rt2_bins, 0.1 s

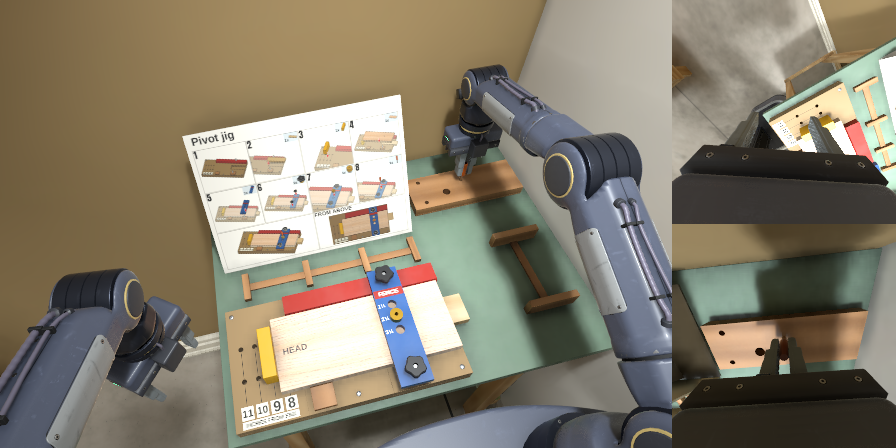R 676 -231 921, -4 0 -100, 0 -100 0, 12. L 330 393 1040, 0 0 -100, 81 -59 0, 73. Base. Camera 81 177 1673, 57 -10 -82, -23 -97 -4

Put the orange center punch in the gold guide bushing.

0 128 128 140 128 128 128 255 128 128 128 128 128 128 86 128 128 128
